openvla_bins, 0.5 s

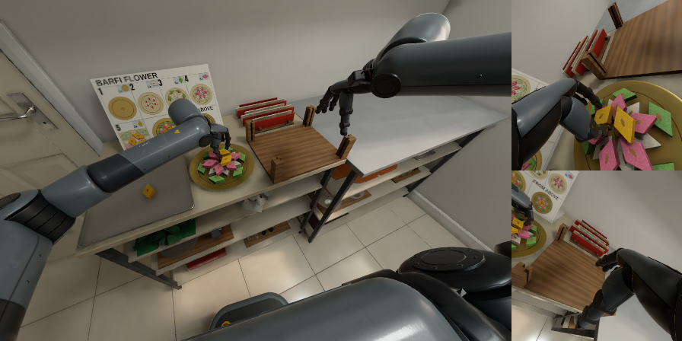R 222 -149 496, 0 67 74, -25 -72 65, 96, tips 17 -13 122, 29 106 123, 6 107 125, -18 107 121. L -132 -82 662, -1 67 74, -40 68 -62, 19, tips 16 -21 124, 26 -69 125, 6 -45 65, -13 -42 58. Camera 498, 0 -67 -74

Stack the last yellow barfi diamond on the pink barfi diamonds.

128 128 128 128 128 128 255 128 128 128 128 128 128 128 128 128 128 128 128 87 135 94 128 128 128 87 128 134 128 129 121 128 128 129 136 128 128 134
